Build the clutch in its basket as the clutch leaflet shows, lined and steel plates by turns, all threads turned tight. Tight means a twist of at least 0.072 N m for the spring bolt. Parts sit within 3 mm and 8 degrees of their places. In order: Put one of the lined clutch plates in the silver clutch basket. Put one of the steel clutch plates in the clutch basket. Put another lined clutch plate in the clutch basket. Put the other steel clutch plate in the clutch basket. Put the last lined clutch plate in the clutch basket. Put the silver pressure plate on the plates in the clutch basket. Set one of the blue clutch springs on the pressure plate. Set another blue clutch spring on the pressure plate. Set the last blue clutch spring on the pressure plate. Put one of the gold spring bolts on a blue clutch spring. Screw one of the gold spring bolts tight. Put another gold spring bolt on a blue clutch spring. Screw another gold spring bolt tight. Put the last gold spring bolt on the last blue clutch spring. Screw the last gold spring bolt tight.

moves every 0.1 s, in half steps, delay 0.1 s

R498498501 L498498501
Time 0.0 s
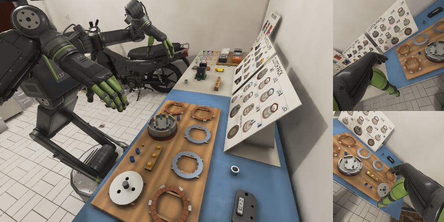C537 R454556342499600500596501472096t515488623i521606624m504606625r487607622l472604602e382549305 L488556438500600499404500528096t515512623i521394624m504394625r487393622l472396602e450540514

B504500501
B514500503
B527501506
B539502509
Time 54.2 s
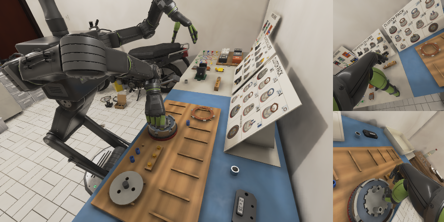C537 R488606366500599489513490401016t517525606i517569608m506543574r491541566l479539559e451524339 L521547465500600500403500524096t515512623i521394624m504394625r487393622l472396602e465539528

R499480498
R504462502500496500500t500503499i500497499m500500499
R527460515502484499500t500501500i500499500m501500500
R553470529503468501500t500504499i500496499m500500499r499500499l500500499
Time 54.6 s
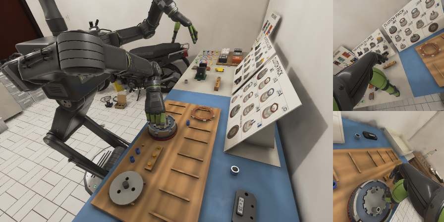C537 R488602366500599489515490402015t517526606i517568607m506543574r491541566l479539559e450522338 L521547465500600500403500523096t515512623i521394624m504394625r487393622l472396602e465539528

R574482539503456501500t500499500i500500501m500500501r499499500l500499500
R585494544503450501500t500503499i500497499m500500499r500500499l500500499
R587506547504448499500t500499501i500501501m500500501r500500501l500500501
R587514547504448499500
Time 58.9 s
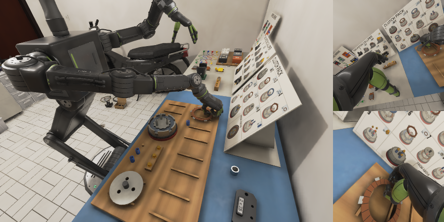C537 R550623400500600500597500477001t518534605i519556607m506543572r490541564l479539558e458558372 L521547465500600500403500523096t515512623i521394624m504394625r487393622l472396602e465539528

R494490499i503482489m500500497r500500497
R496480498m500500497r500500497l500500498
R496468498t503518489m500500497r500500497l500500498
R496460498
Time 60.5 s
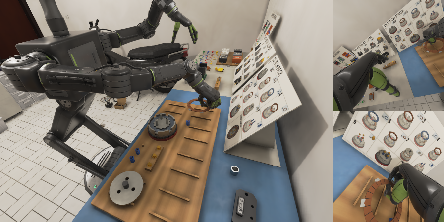C537 R543608396502600499592498462001t517535606i519556608m506545562r489542556l478542551e458550359 L521547465500600500403500523096t515512623i521394624m504394625r487393622l472396602e465538528

R446470474499538498500
R446472474499536498500
R445472472499536498500
R445474472499536498500e499478484
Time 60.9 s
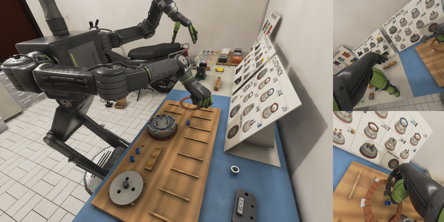C537 R532602391504600498579496439001t517535606i519556608m506545562r489542556l478542551e457546351 L521547465500600499403500524096t515512623i521394624m504394625r487393622l472396602e465538528

R448478472497538499500
R447482471497538499500
R446488474497536499500
R446496474497536499500
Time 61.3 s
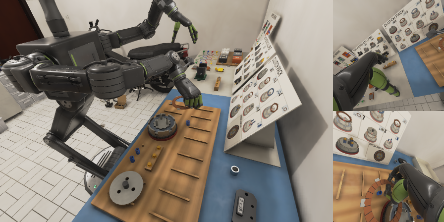C537 R521598384505600495559493420001t517535606i519556608m506545562r489542556l478542551e456543347 L521547465500600499403500523096t515512623i521394624m504394625r487393622l472396602e465539528

R446500474498536501500e498488494 Le500500500
R446500474498538501500e499472498
R447498471497538499500e499470498
R445498472497536499500e498474497
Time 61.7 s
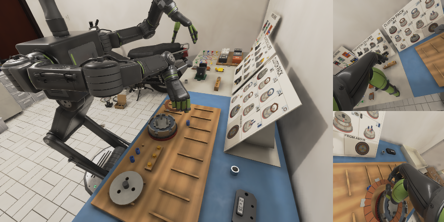C537 R510598379504600492535491407001t517535606i519556608m506545562r489542556l478542551e455540345 L521547465500600500403500524096t515512623i521394624m504394625r487393622l472396602e465539528

R446498474498536501500e496474493
R448498472498538501500e497470499
R448500472497538502500e496474498
R448500472497536502500e495476496
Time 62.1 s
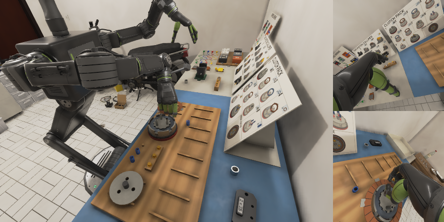C537 R499598373503599489509488401001t517535606i519556608m506545562r489542556l478542551e454534343 L521547465500600500403500524096t515512623i521394624m504394625r487393622l472396602e465538528

R448498472498536501500e494472494
R448500472498536501500e493468497
R456504477498532501500e494474499
R464508483498526501500e497482502
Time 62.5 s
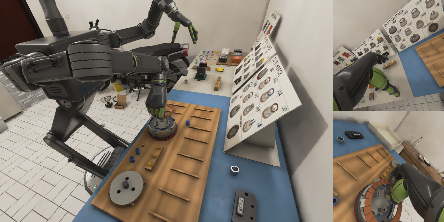C537 R489599367499599486483486402001t517535606i519556608m506545562r489542556l478542551e453528341 L521547465500600500403500524096t515512623i521394624m504394625r487393622l472396602e465539528

R478514488498516501500e499494503
R488518493
R495514496501502502500
hold
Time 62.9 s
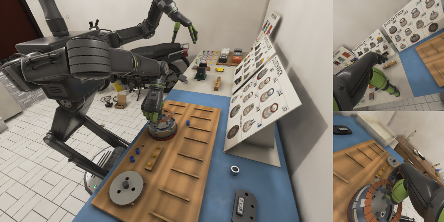C537 R485602365497599485474485405001t517535606i519556608m506545562r489542556l478542551e452526341 L521547465500600500403500523096t515512623i521394624m504394625r487393622l472396602e465539528

hold
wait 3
R499498498t504518490r500501500
hold
hold
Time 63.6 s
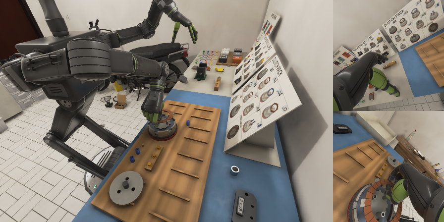C537 R485602365497599486474485405001t517535606i519556608m506545562r490543556l478542551e452527341 L521547465500600500403500524096t515512623i521394624m504394625r487393622l472396602e465539528

hold
R500502500
R501508502502496499500
R500514500
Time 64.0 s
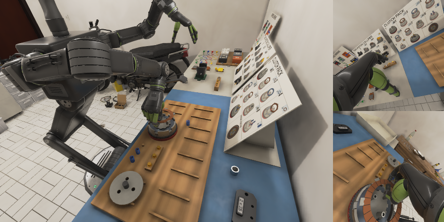C537 R485603365497599486474485405001t518535606i519556608m506545562r490543556l478542551e453527341 L521547465500600500403500524096t515512623i521394624m504394625r487393622l472396602e465539528

R497520499
R497522499
R499522498
R499518498
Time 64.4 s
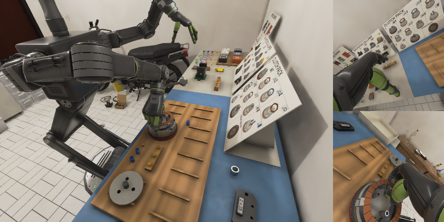C537 R485607365497599486475486404001t518535606i519556608m506545562r490543556l478542551e453529342 L521547465500600500403500523096t515512623i521394624m504394625r487393622l472396602e465539528

R496514498
R496510498
R497510499
R499508498
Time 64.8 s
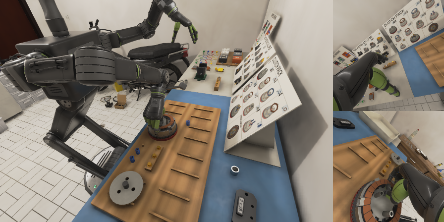C537 R485611365497599486475486404001t518535606i519556608m506545562r490543556l478542551e454532342 L521547465500600500403500523096t515512623i521394624m504394625r487393622l472396602e465539528

R499504498
hold
R497502499500500500500
hold
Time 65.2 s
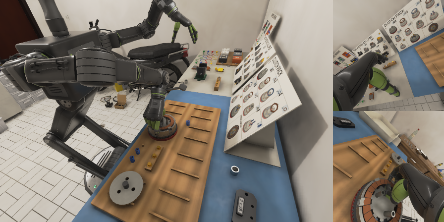C537 R485612365497599486475486404001t518535606i519556608m506545562r490543556l478542551e454532342 L521547465500600500403500523096t515512623i521394624m504394625r487393622l472396602e465539528

hold
Rt502509496i502490495
Rt500501500i500499500
Rt500498500i500502500
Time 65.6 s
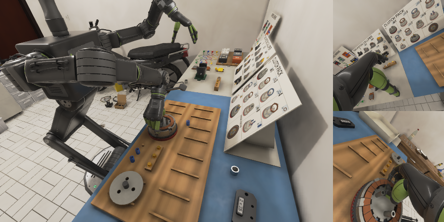C537 R485612365497599486475486404002t518534606i521556608m506545562r490543556l478542551e454532342 L521547465500600500403500523096t515512623i521394624m504394625r487393622l472396602e465539528

Rt499496500i498504500
Rt500492501i499510500m500499503r500499502l500499501
Rt499491501i498511500m500499506r500500504l501498505
Rt500494501i498510501r500499504l500499503
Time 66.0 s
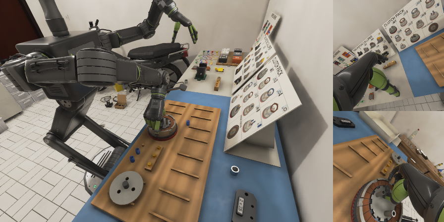C537 R485612365497599486475486404010t517529606i519563607m506545564r490543557l478541552e454532343 L521547465500600500403500523096t515512623i521394624m504394625r487393622l472396602e465539528

Rt500496500i498503500m500500506r501497504l501499505
R498496501i499499500m500500505r500498504l501499504
R497488499i500497500m500499505r500499505
R499478498l500500502
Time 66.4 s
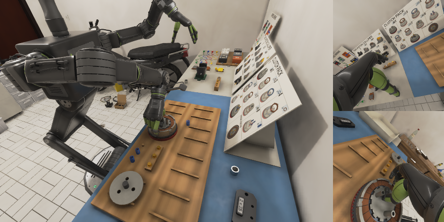C537 R485612365497599486475486404017t517524606i517568608m506544572r490540563l479539558e454532342 L521547465500600500403500524096t515512623i521394624m504394625r487393622l472396602e465539528

R499470498t500502500
R497472499t500503500r500500501l500500501
hold
hold
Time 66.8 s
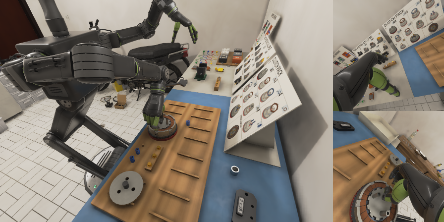C537 R485606365497599486475486404014t517526606i517567608m506543574r490540566l478539559e453529342 L521547465500600500403500523096t515512623i521394624m504394625r487393622l472396602e465539528

hold
hold
R496482498
R496464498
R497454499
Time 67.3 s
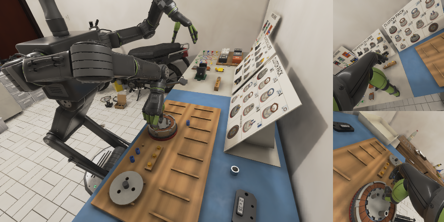C537 R485604365497599486476486404013t518527606i517567608m506543574r490540566l478539559e453529342 L521547465500600500403500523096t515512623i521394624m504394625r487393622l472396602e465539528

R497458499
R499474498
hold
hold
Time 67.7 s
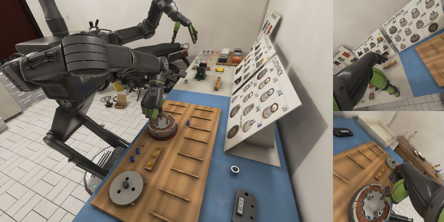C537 R485598365497599486475486404013t518527606i517567608m506543574r490540566l478539559e452524341 L521547465500600500403500524096t515512623i521394624m504394625r487393622l472396602e465539528

hold
R497498499t500498504i499504506
Rt500488514i497516515
Rt502475518i498529516
Rt499469512i499531508
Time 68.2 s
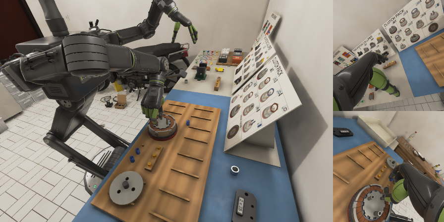C537 R485598365497599486475486404021t518523613i516574616m506543574r490540566l478539559e452524341 L521547465500600500403500523096t515512623i521394624m504394625r487393622l472396602e465539528

Rt499474502
Rt497486498i501508498
hold
hold
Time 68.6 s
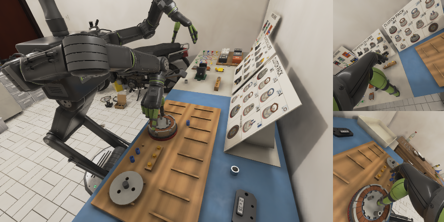C537 R485598365497599486475486404069t517490624i515604624m506543574r490540566l478539559e452524341 L521547465500600500403500524096t515512623i521394624m504394625r487393622l472396602e465539528

hold
R491490487500494500500t500511501i500492500
R485482471502488499500i500489500e481466479
R475484449503478498500t500514501i500489500e465452459
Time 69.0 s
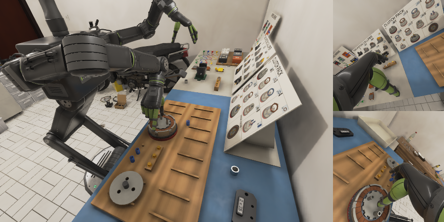C537 R485597364497599486477486404066t515491624i515600626m506543574r490540566l478539559e451523340 L521547465500600500403500523096t515512623i521394624m504394625r487393622l472396602e465539528

R466492431504470499500t500512500i500489500e451460434
R460502419506462501500t500512500i500488500
R458508413507458500500t500512500i500489500e426496400
R457510408506458501500t500511500i500488500e414508397
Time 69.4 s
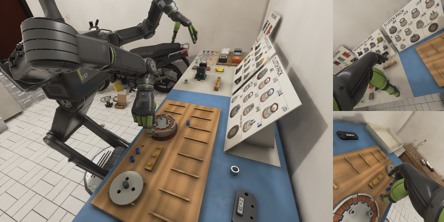C537 R479596351500599489498489401040t515508625i515583626m506543574r490540566l478539559e441515326 L521547465500600499403500524096t515512623i521394624m504394625r487393622l472396602e465539528

R457512408506460501500t500510500i500495500e400516401
R457514411507458503500t500509500i500495500e383536401
R455516412507458503500t500500499i500496499e364566401
R455516412504458502500t500503499i500490498m500500498r500500498l501500498e352584416
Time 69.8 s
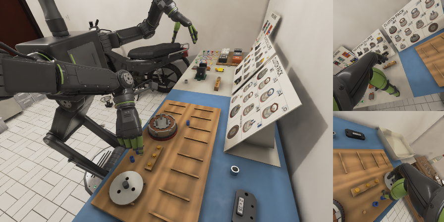C537 R470599332502600495529495405022t515521625i515573626m506543574r490540566l478539559e419519304 L521547465500600500403500523096t515512623i521394624m504394625r487393622l472396602e465539528

R455516412504460502500t500501500i500499500m500501500r500500501l501500500e343586439
R463516424502466503500t500506500i500497500m500501500r500500499l501500500e366568465
R473520441501474502500t500501501i500503501m500500502r500500501l500500501
R483522468500484500500t500502500i500497500m500500501
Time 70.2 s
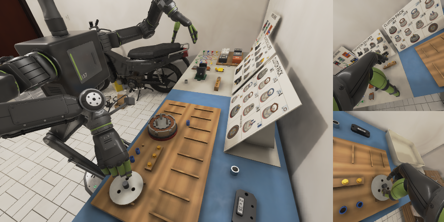C537 R462602314500600499556499417018t515524624i516568625m506544573r490540566l479539559e388536290 L521547465500600500403500524096t515512623i521394624m504394625r487393622l472396602e465539528

R491518487500494500500t499499500i499502500
R497510495500498500500
Rt500499500
hold
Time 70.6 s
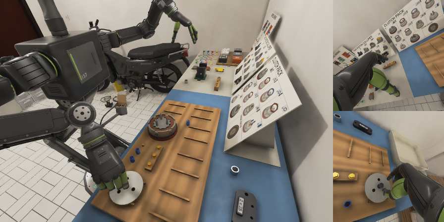C537 R460606309500600500562500421017t515524624i515569625m506544574r490540566l479539559e380539290 L521547465500600500403500523096t515512623i521394624m504394625r487393622l472396602e465539528

hold
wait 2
R499498503
hold
hold
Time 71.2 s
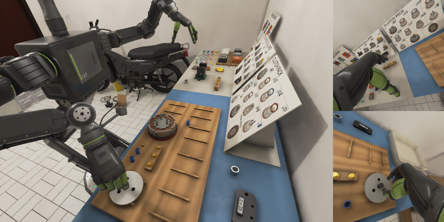C537 R460606309500600500562500421018t515524624i515570625m506544574r490540566l479539559e380539290 L521547465500600500403500524096t515512623i521394624m504394625r487393622l472396602e465539528

hold
R499516503
R501532504
R499534503
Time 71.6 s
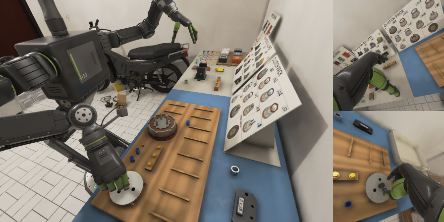C537 R460609310500600500562500422018t515524624i515570625m506544574r490540566l479539559e381539290 L521547465500600500403500523096t515512623i521394624m504394625r487393622l472396602e465539528

R499526503
R497514502
hold
hold
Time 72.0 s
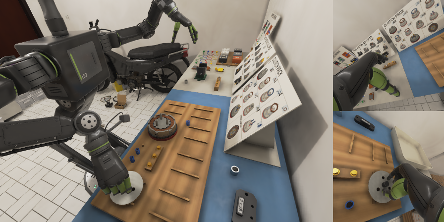C537 R460614310500600500562500421018t515524624i515570625m506544574r490540566l479539559e383540290 L521547465500600500403500524096t515512623i521394624m504394625r487393622l472396602e465539528

hold
Rt500505500i500496500
hold
Rt500505500i500496500
Rt500504500i500496500
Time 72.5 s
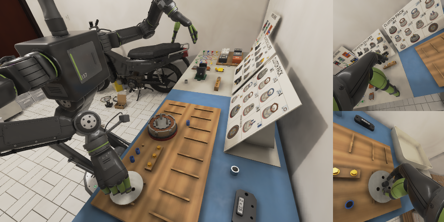C537 R460614310500600500562500421013t515527624i515567625m506544574r490540566l479539559e383540290 L521547465500600500403500523096t515512623i521394624m504394625r487393622l472396602e465539528

Rt499504500i500496500
Rt500504500i501496500
Rt500499500i501496500
Ri500496500
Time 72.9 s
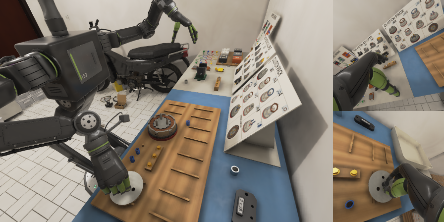C537 R460614310500600500562500421007t515531625i515563625m506544574r490540566l479539559e383540290 L521547465500600500403500523096t515512623i521394624m504394625r487393622l472396602e465539528

Rt500503499i500498499
Rt501508498i501495498m500500498r500500499l500500499
Rt501510498i501494498m500500497r500500497l500500497
Rt500506499i500495499m500500497
R498496501m500500497r500500497l501501497
R500490500i501494498m500500497r500500497
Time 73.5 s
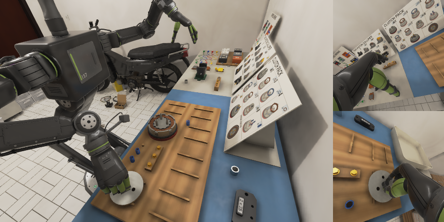C537 R460614310500600500562500421005t515533624i516561625m506544572r490540564l478539557e383540290 L521547465500600500403500524096t515512623i521394624m504394625r487393622l472396602e465539528

R499482503t501507498i501493498m500500497r500500497l501501498
R502468511t501508498m500500497r500500497l500500498
R508456523m500500497l500500498
R520452552t501509498i501492498m500500497r500501498l500500498
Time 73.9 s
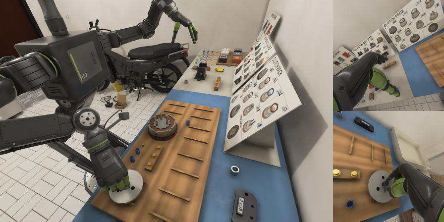C537 R460611311500600500562500421005t515532624i516560625m507544568r490540560l479540554e383540290 L521547465500600500403500524096t515512623i521394624m504394625r487393622l472396602e465539528

R530456576i502491497m500500497r500501498l500501498
R533460589t501510497i502490497
R534462590t501511496i502489496m500501498r500501498l500501499
R533462589e599468537
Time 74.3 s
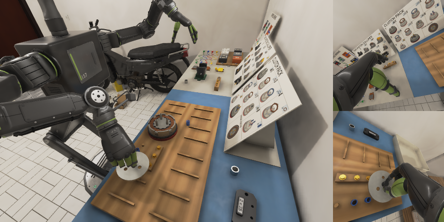C537 R466602325500600500562500421004t515533624i516560625m507544564r490541558l478541552e397535292 L521547465500600500403500523096t515512623i521394624m504394625r487393622l472396602e465539528

R533462589t501511497r499501499e597464543
R533464589e591466550
R533468589
R534478590
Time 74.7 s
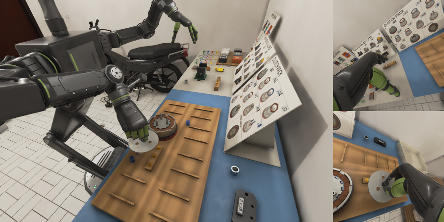C537 R474594344500600499562499421005t515533624i516560625m507545563r490542556l478542551e418528301 L521547465500600500403500523096t515512623i521394624m504394625r487393622l472396602e465539528

R535488592
R535494592
R534498590502500499500
R528502578
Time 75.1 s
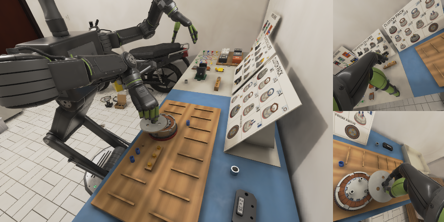C537 R481592364500600499562499421005t515533624i516560625m507545563r490542556l478542551e436525315 L521547465500600500403500523096t515512623i521394624m504394625r487393622l472396602e465539528

R522506558
R512512533
R504516514
R499510503
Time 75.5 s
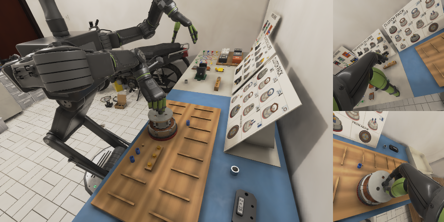C537 R487594377500600500562500421005t515533624i516560625m507545563r490542556l478542551e445527327 L521547466500600500403500523096t515512623i521394624m504394625r487393622l472396602e465539528

hold
hold
hold
hold
